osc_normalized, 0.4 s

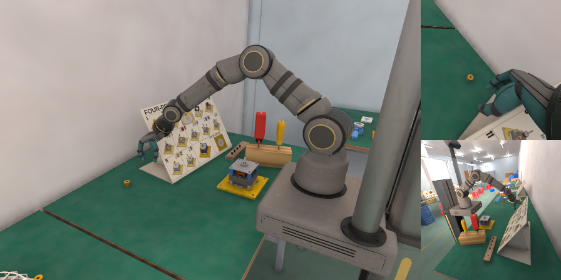R 632 53 108, -2 2 -100, 99 10 -1, 34, tips 13 16 105, 20 63 105, 5 62 105. Base. Camera 2 741 577, 44 -80 -40, -87 -48 1

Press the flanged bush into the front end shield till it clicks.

[0.268, 0.154, -0.207, -0.001, 0.006, -0.103, 0.15, 0.000, 0.000, 0.000, 0.000, 0.000, 0.000, 0.000, 0.000, 0.000, 0.000, 0.000, 0.000]
